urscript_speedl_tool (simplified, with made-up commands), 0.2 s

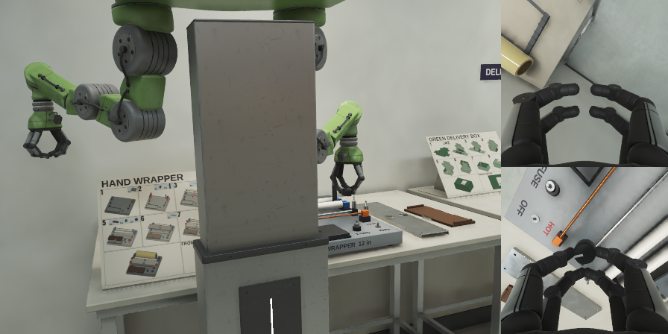R 323 309 1390, 0 100 0, -87 0 50, 26, tips 18 -20 146, 18 21 145, -18 4 144, -18 -4 145. L -647 150 1309, 0 100 0, -61 0 -79, 14, tips 18 15 131, 18 -15 131, -18 -15 130, -18 15 131. Base. Camera 462, -1 15 99, 100 4 0

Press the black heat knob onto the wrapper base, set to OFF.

right: speedl(in_tool([0.040, -0.103, 0.001, 0.02, 0.02, 0.71]), a=5)
right: rq_move(232)
right: set_thumb([0.000, 0.000, 0.000])
right: set_index([0.000, 0.000, 0.000])
right: set_middle([0.000, 0.000, 0.000])
right: set_ring([0.000, 0.000, 0.000])
left: speedl(in_tool([0.000, 0.000, 0.000, 0.00, 0.00, 0.00]), a=5)
left: rq_move(227)
left: set_thumb([0.000, 0.000, 0.000])
left: set_index([0.000, 0.000, 0.000])
left: set_middle([0.000, 0.000, 0.000])
left: set_ring([0.000, 0.000, 0.000])
set_base([0.000, 0.000, 0.00])
